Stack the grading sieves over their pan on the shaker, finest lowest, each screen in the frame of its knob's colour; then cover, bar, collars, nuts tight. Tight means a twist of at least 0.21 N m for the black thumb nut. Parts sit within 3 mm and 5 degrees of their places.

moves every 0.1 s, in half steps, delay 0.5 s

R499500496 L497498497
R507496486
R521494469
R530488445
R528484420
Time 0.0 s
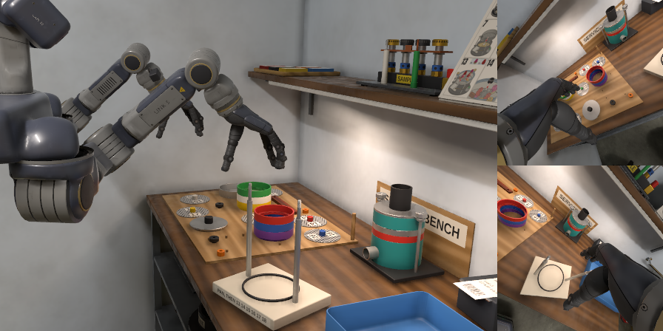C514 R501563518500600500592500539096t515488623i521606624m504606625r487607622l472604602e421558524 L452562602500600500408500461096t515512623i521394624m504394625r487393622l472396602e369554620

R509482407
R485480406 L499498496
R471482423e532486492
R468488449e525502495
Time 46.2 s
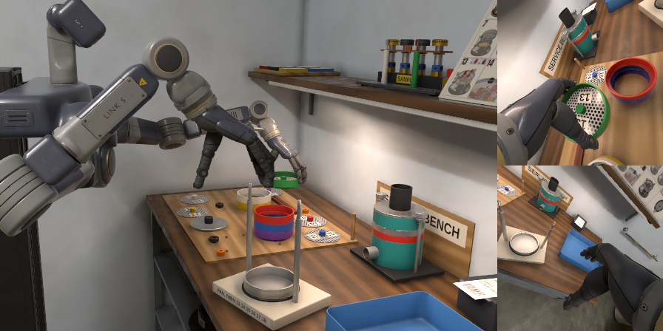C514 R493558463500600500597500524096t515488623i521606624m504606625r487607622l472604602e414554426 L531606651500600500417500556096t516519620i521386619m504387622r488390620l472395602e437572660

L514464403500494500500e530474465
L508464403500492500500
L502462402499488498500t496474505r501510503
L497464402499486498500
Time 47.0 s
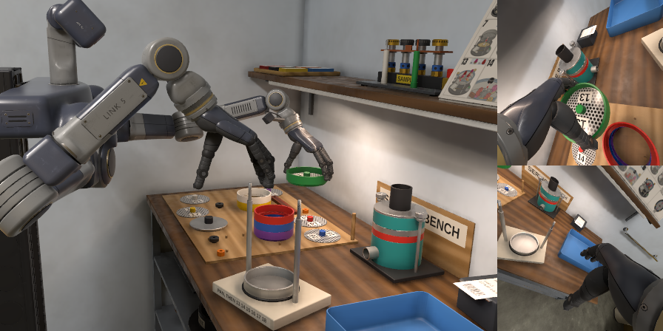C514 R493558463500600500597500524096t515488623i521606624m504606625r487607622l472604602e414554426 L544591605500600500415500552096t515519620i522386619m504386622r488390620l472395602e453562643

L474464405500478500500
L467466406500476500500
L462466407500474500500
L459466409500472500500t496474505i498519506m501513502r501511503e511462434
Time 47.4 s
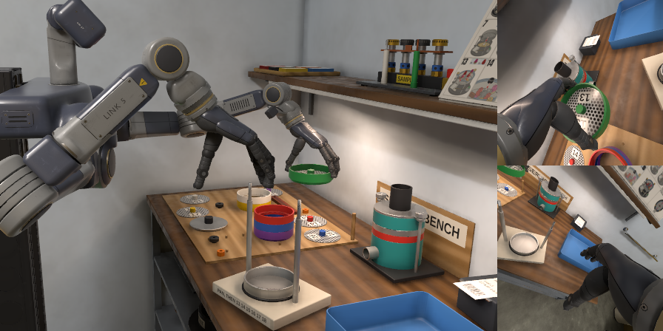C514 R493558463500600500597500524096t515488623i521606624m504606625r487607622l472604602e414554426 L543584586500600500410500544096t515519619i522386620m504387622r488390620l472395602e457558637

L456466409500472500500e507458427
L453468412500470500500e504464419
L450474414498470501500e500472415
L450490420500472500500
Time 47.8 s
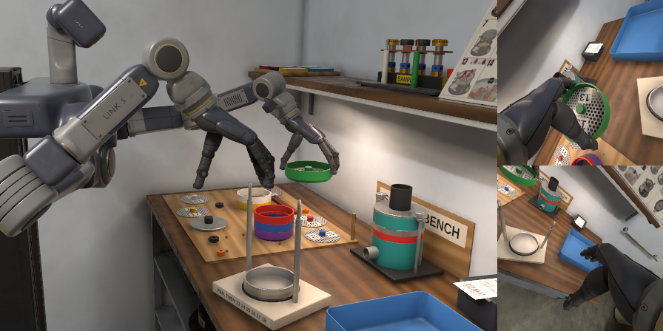C514 R493558463500600500597500524096t515488623i521606624m504606625r487607622l472604602e414554426 L538577564500600500404500528096t515519619i522386620m504387622r488390620l472395602e461550626

L453512430500474500500
L464548450499480498500
L475582469500486500500
L482598481500490500500e507544489
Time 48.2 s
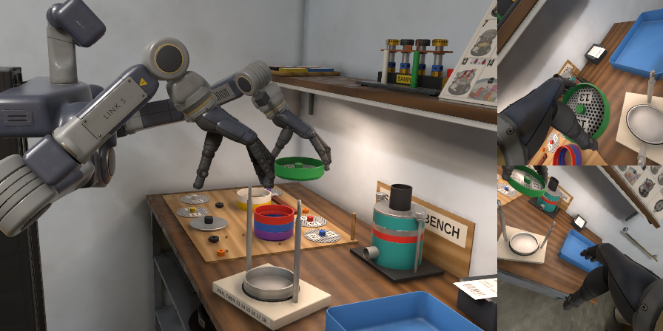C514 R493558463500600500597500524096t515488623i521606624m504606625r487607622l472604602e414554426 L529570543500600500400500506096t515519619i522386620m504387622r488390620l472395602e463542610

L486602486498494501500e506544495
L486602486500494500500t496475505i497519505r501512503e504546492
L486602486500494500500
L486600486500496500500
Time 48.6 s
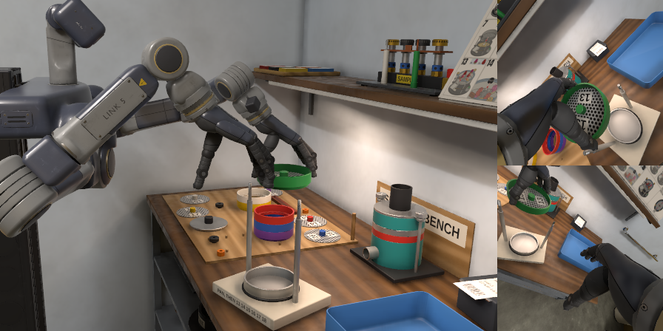C514 R493558463500600500597500524096t515488623i521606624m504606625r487607622l472604602e414554426 L520574528500600500401500487096t515519619i522386620m504387622r488390620l472395602e463542595

L488596489500496500500
L490576490500496500500e496538485
L491552495500496500500e495524488
L494524499e498508494
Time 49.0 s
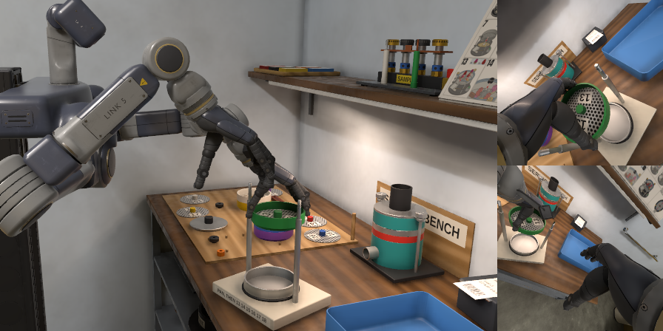C514 R493558463500600500597500524096t515488623i521606624m504606625r487607622l472604602e414554426 L516599523500600500402500480096t515520619i521386620m504387622r488390621l472395602e465555592

L496506501e499504498
Le499504498
hold
hold
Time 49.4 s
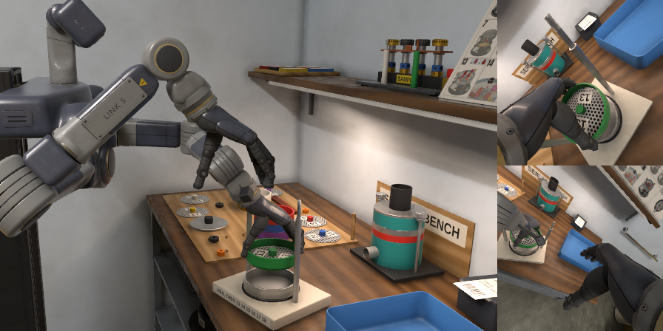C514 R493558463500600500597500524096t515488623i521606624m504606625r487607622l472604602e414554426 L515617520500600500403500477096t515520619i521387620m504387622r488391621l472395602e464563590

hold
hold
Lt496476505r501513503
hold
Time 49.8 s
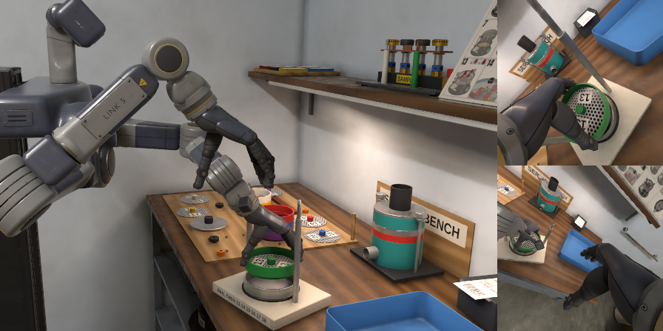C514 R493558463500600500597500524096t515488623i521606624m504606625r487607622l472604602e414554426 L514621520500600500403500476096t515520619i521387620m504387622r488391621l472395602e464564589

L497498503
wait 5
L497502503503500500500
L497508503506500501500
L497514503508500501500
L497514503510500502500
L497514503
L498516501503500500500t495477505i499517505r502513503
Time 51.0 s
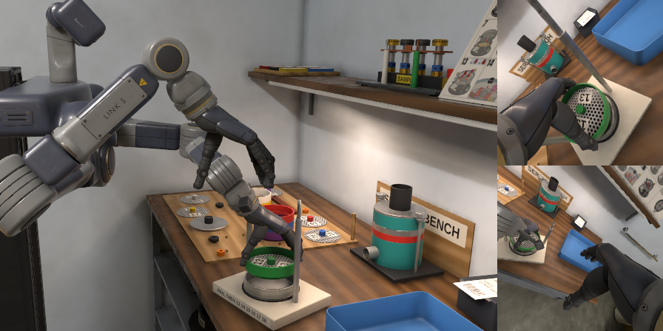C514 R493558463500600500597500524096t515488623i521606624m504606625r487607622l472604602e414554426 L514621520499600501403500476096t515520619i521387620m504387622r487391621l472395602e464564589

L500512500
L497504497499500498500
L496504498490500498500
L495506504485500497500e507502528
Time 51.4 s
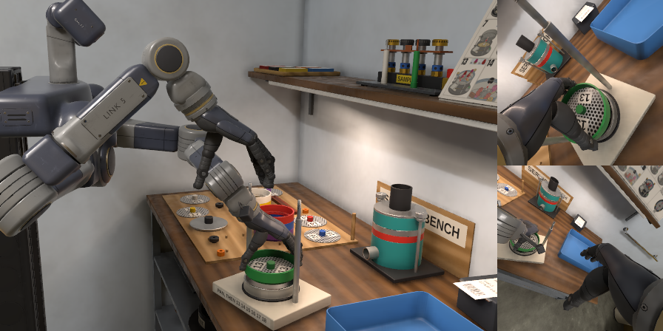C514 R493558463500600500597500524096t515488623i521606624m504606625r487607622l472604602e414554426 L514625521498600507403500476096t515520619i521387620m504387622r487391621l472395602e463566586

L499504508487500497500
hold
L500498503
L498502501
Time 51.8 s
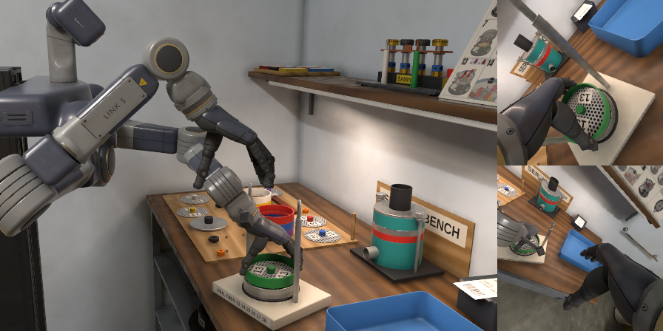C514 R493558463500600500597500524096t515488623i521606624m504606625r487607622l472604602e414553426 L514627520499600506403500476096t515520619i521387620m504387622r488391621l472395602e463567585

hold
hold
hold
Lt498487504i499508503m501506501r501507502
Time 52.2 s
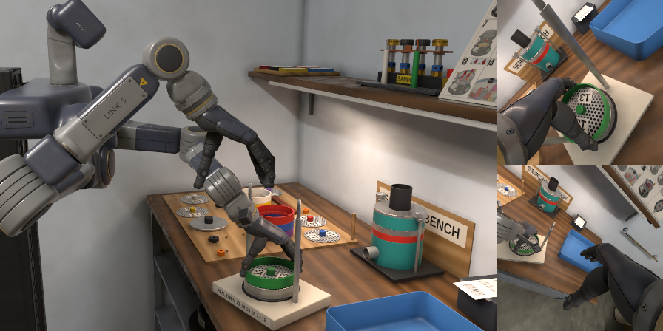C514 R493558463500600500597500524096t515488623i521606624m504606625r487607622l472604602e414554426 L514628521500600499403500476096t515520619i521387620m504387622r488391621l472395602e464567590

L498500501502498499500t499500500i500500501m500500501r500500501
Lt500501499i500499499m500498499r500498499l500498499
L498496501t500502498i500498498m500497498r500498498l500497498
L497480503t500503498i500497497m500497497r500497498l500496497
L497460503t500506495i500492494m500493494r500493495l500490492
L497452500t497507495m500492494r500489492
